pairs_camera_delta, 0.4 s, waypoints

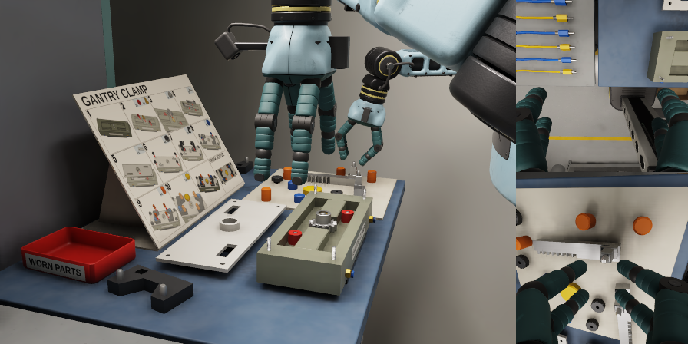R 228 -39 1251, -23 92 32, 93 30 -21, 30, tips 18 -23 131, 19 23 131, -19 23 131, -19 -23 131. L 43 -19 566, 0 96 26, 33 -25 91, 112, tips 19 66 131, 19 -66 131, -19 -66 131, -19 66 131. Base. Camera 370, 0 -96 -26

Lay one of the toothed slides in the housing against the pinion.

R: position x=+0 y=+37 z=+11 rotation rx=+0.3 ry=+0.5 rz=+0.5 grip=-1 thumb thumb_x=+0 thumb_y=+0 thumb_z=+0 index index_x=+0 index_y=-1 index_z=+0 middle middle_x=+0 middle_y=+0 middle_z=+0 ring ring_x=+0 ring_y=+0 ring_z=+0 | L: position x=+0 y=+0 z=+0 rotation rx=+0.0 ry=+0.0 rz=+0.1 | base forward=+0 left=+0 turn_left=+0.0
